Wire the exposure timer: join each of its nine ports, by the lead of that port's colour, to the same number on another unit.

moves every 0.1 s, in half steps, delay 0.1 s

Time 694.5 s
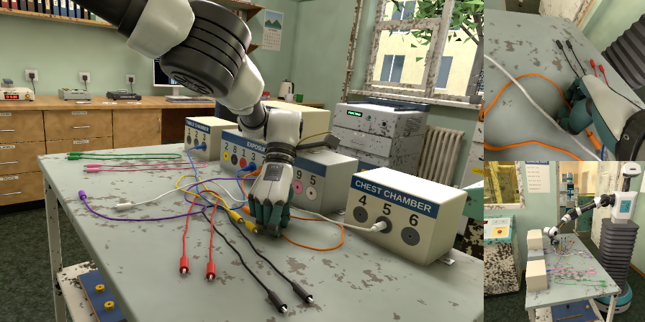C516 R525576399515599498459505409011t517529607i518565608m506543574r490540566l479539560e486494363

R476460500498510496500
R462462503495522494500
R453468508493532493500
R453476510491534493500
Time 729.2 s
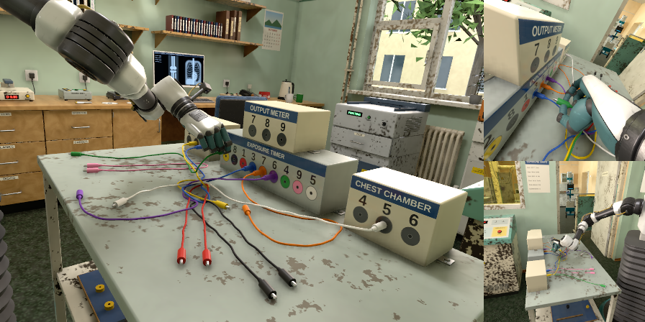C516 R493555460543590505559476423001t519536606i518558608m507545563r490543556l478542551e435495403

hold
hold
hold
hold
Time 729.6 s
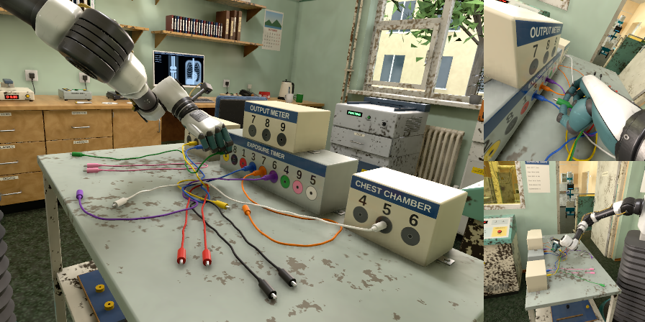C516 R493555460544590505558476423001t519536606i518558608m507545563r490543556l478542551e435494403

hold
R498496498
hold
hold
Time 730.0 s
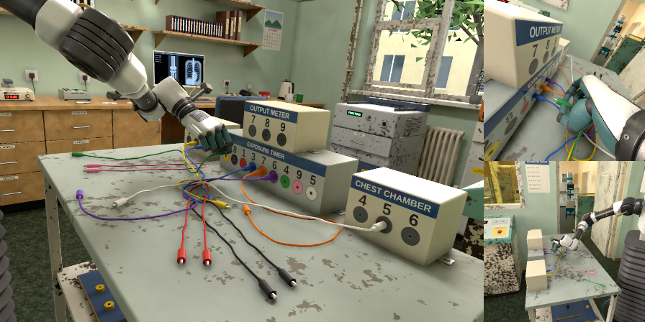C516 R493555460544590505558476423001t519536606i518558608m507545563r490543556l478542551e435494403

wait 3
B499499500
B497497500
B494494500
B490491500
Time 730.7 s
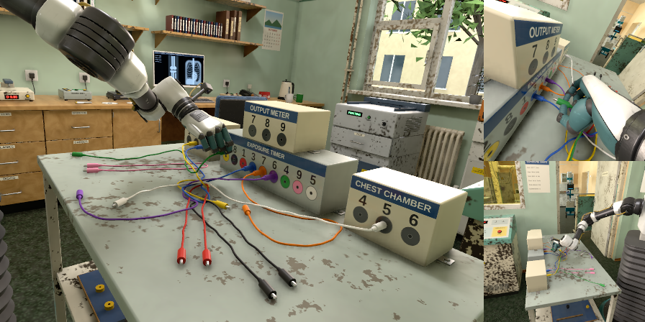C516 R493555459544590505558476423001t519536606i518558608m507545563r490543556l478542551e436494403

B486488501
B483485501
B480482501
B477479500
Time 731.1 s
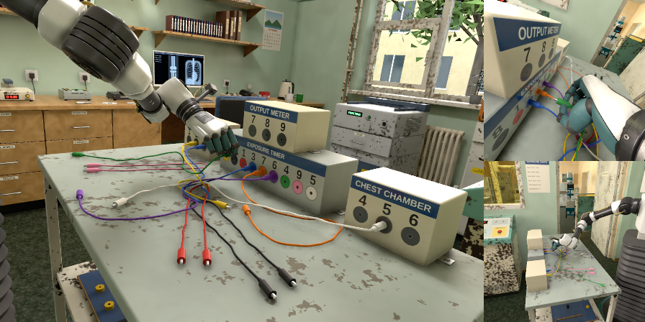C516 R497555455544590505559476423001t519536606i518558608m507545563r490543556l478542551e440494397

B475477501
B473476501
B470474501
B468472500
